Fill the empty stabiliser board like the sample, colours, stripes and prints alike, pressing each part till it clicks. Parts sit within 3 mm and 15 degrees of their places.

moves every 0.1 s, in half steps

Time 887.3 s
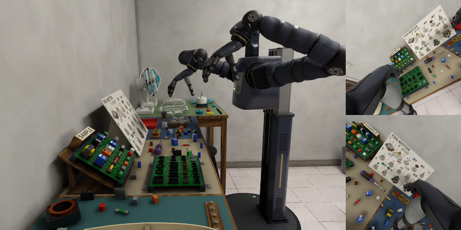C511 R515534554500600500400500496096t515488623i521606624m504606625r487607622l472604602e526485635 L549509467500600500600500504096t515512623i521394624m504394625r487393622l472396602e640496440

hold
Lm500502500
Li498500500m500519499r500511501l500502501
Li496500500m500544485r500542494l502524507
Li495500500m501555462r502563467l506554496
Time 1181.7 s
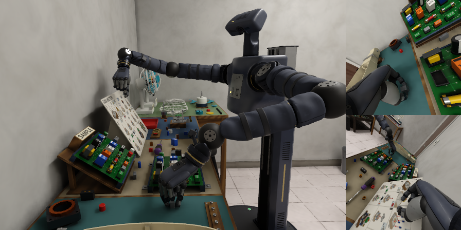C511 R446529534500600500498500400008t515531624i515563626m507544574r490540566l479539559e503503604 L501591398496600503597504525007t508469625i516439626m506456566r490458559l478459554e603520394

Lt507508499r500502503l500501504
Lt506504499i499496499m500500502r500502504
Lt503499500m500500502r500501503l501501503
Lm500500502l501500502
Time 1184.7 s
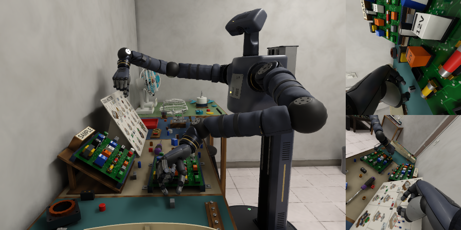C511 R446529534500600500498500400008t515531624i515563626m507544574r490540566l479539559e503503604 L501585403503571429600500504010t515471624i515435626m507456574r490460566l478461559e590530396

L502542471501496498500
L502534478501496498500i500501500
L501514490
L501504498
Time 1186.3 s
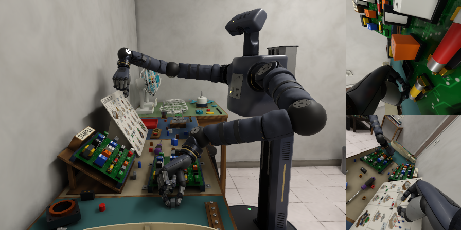C511 R446529534500600500498500400008t515531624i515563626m507544574r490540566l479539559e503503604 L501592398505571430600499507002t515466624i516442625m507456571r490460563l479461556e590532397

Lm500500497l500499498
hold
Lm500500498r500499498l500499499
L501500498502500501500
L501496498516500502500i500504498
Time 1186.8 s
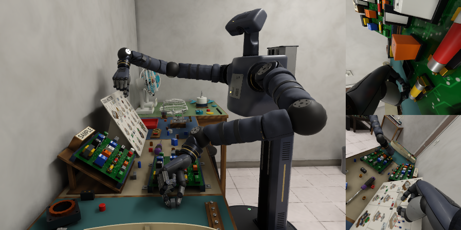C511 R446529534500600500498500400008t515531624i515563626m507544574r490540566l479539559e503503604 L501592398505571430600499507002t515466624i516442626m507456568r490459560l479460555e590531396

L499492496530498502500
L499490496537498502500
L502490494537498502500t501496499i501505499m500500501
L502492494537498502500
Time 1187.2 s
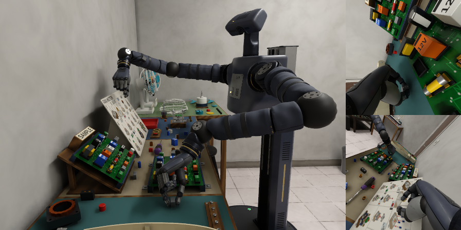C511 R446529534500600500498500400008t515531624i515563626m507544574r490540566l479539559e503503604 L501591398505587450600499508002t515466624i516442625m507456568r490459560l479460555e596526395

L500492494536498504500
L500492494536498504500
L500492494539498503500
L500492494538498505500
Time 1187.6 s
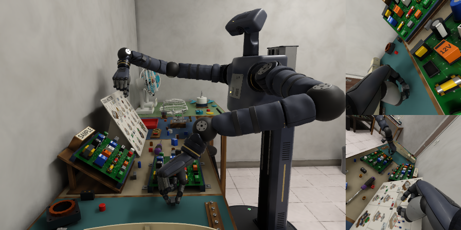C511 R446529534500600500498500400008t515531624i515563626m507544574r490540566l479539559e503503604 L501589398503597477600499509002t515466624i516442626m507456568r490459560l479460555e600521394

L502494494536496504500
L502496492537496502500
L500496492536498504500
L500496492536498504500
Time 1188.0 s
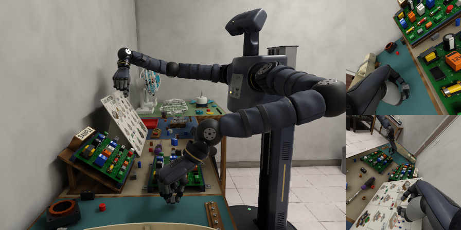C511 R446529534500600500498500400008t515531624i515563626m507544574r490540566l479539559e503503604 L501588397499600505599500512002t515466624i516442626m507456568r490459560l479460555e603519394

L501498490538498505500
L501502490538498505500
L500504492536498504500
L502506494536498504500
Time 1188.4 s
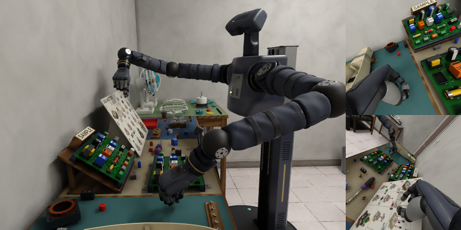C511 R446529534500600500498500400008t515531624i515563626m507544574r490540566l479539559e503503604 L501588396496595532599500513002t515466624i516442626m507456568r490459560l479460555e602520394

L501506496538498505500
L501506496538498505500
L499506496538498507500
L501508496538498507500e484526506
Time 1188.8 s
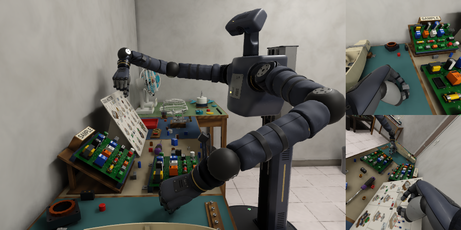C511 R446529534500600500498500400008t515531624i515563626m507544574r490540566l479539559e503503604 L501589396491581558599500515002t515466624i516442626m507456568r490459560l479460555e600525394

L501510496534498505500e480524505
L501510498520498504500
L499510502
hold
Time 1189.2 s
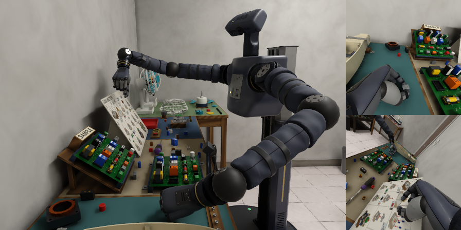C511 R446529534500600500498500400008t515531624i515563626m507544574r490540566l479539559e503503604 L501591396488571570599501516002t515466624i516442626m507456568r490459560l479460555e597529395

L500502500501500498500
hold
hold
Lt501497499i500504499r500500501
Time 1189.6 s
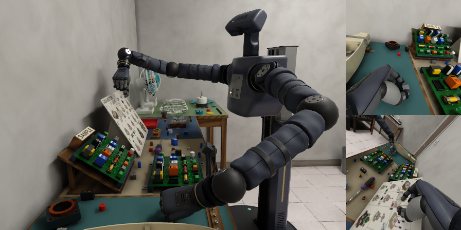C511 R446529534500600500498500400008t515531624i515563626m507544574r490540566l479539559e503503604 L501592396489571570599500516002t515466624i516442626m507456568r490459560l479460555e597529395

Lt500499500i500501500r500500501
Lt500501500i500499500r500500499
Lt500502500i500498500r500500499
Lt500503500i500497500
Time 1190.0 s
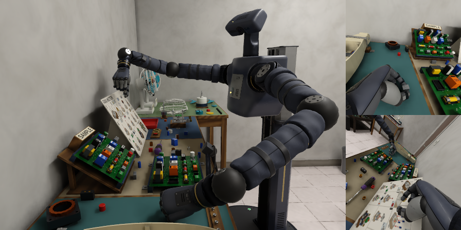C511 R446529534500600500498500400008t515531624i515563626m507544574r490540566l479539559e503503604 L501592396489571570599500516005t515468624i516441626m507456568r490459560l479460555e597529395

Lt500504500i500496500
Lt500502500i499495500m500500502r500500502l500500501
Lm500501503l500501503
Lm500501504l500501504
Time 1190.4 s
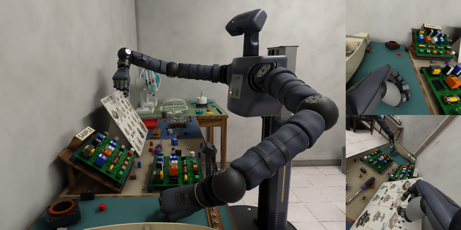C511 R446529534500600500498500400008t515531624i515563626m507544574r490540566l479539559e503503604 L501592396489571570599500516010t515471624i515436626m507456570r490459561l478460556e597529395

Lr500500502l501501503
Lm499500502l500500502
L500498500r500500502
L499496502498500501500r500500502
